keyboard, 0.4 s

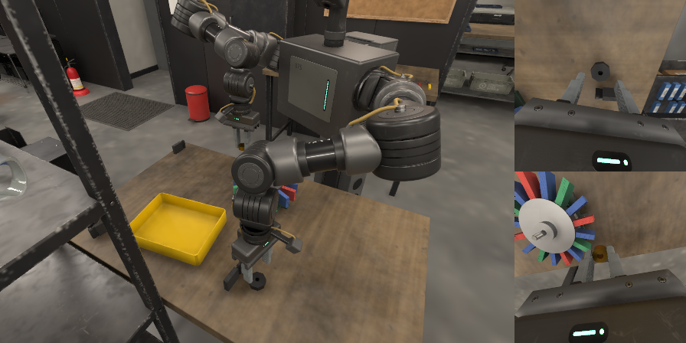R -55 480 789, 0 100 0, -88 0 47, 25. L -6 569 380, 0 100 0, -66 0 -75, 55. Base. Camera 641, -1 60 80, 100 1 0

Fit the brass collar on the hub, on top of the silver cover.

R> d54 f1 s68 x25
